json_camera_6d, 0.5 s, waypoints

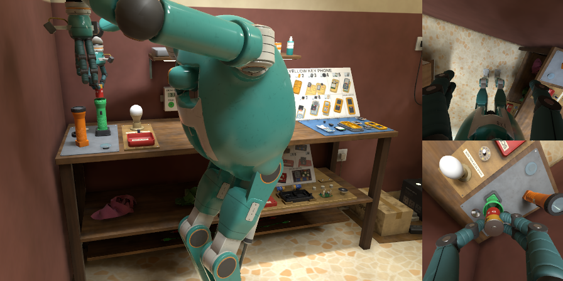R -500 -247 1543, -3 95 32, -29 30 -91, 24, tips 0 -21 145, 12 20 146, -12 22 146. L -335 -176 914, -2 95 32, -48 -29 83, 126, tips 0 75 145, 12 -74 147, -12 -74 147. Base. Camera 1221, 2 -95 -32
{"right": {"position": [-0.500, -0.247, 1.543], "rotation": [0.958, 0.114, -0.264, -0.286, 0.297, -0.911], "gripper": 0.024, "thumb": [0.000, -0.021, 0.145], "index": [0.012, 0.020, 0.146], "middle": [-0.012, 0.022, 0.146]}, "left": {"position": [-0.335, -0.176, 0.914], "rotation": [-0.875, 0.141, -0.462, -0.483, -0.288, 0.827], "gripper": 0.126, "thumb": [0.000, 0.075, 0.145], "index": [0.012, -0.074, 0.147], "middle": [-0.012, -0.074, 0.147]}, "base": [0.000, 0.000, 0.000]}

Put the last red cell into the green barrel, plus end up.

{"right": {"position": [-0.500, -0.228, 1.549], "rotation": [0.958, 0.115, -0.263, -0.286, 0.297, -0.911], "gripper": 0.010, "thumb": [0.000, -0.011, 0.142], "index": [0.012, 0.014, 0.144], "middle": [-0.012, 0.013, 0.144]}, "left": {"position": [-0.334, -0.176, 0.914], "rotation": [-0.875, 0.141, -0.462, -0.483, -0.288, 0.827], "gripper": 0.126, "thumb": [0.000, 0.075, 0.145], "index": [0.012, -0.074, 0.147], "middle": [-0.012, -0.074, 0.147]}, "base": [0.000, 0.000, 0.000]}
